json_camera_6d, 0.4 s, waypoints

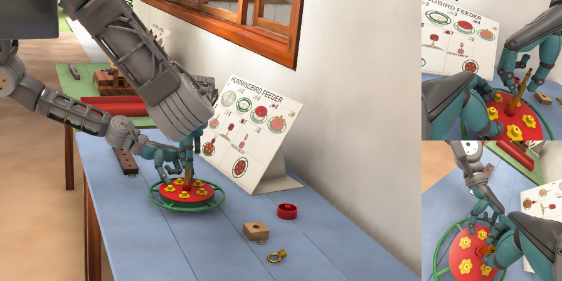R -61 63 1431, 1 100 5, -19 -5 98, 20, tips 15 29 125, 24 64 126, 6 65 126, -10 40 66. L -90 105 1490, 41 82 -40, -86 20 -47, 51, tips 16 -14 124, 24 -80 125, 6 -80 125, -10 -40 66. Base. Camera 640, 6 -94 -32
{"right": {"position": [-0.061, 0.063, 1.431], "rotation": [-0.982, 0.021, -0.188, -0.189, -0.051, 0.981], "gripper": 0.020, "thumb": [0.015, 0.029, 0.125], "index": [0.024, 0.064, 0.126], "middle": [0.006, 0.065, 0.126], "ring": [-0.010, 0.040, 0.066]}, "left": {"position": [-0.090, 0.105, 1.490], "rotation": [0.303, -0.533, -0.790, -0.860, 0.204, -0.467], "gripper": 0.051, "thumb": [0.016, -0.014, 0.124], "index": [0.024, -0.080, 0.125], "middle": [0.006, -0.080, 0.125], "ring": [-0.010, -0.040, 0.066]}, "base": [0.000, 0.000, 0.000]}

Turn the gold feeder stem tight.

{"right": {"position": [-0.064, 0.062, 1.432], "rotation": [-0.416, 0.277, -0.866, -0.887, 0.085, 0.454], "gripper": 0.021, "thumb": [0.015, 0.029, 0.125], "index": [0.024, 0.064, 0.125], "middle": [0.006, 0.065, 0.125], "ring": [-0.010, 0.040, 0.066]}, "left": {"position": [-0.098, 0.119, 1.494], "rotation": [0.309, -0.517, -0.798, -0.870, 0.185, -0.457], "gripper": 0.061, "thumb": [0.001, -0.009, 0.122], "index": [0.024, -0.081, 0.125], "middle": [0.002, -0.090, 0.126], "ring": [-0.010, -0.041, 0.066]}, "base": [0.000, -0.001, 0.000]}
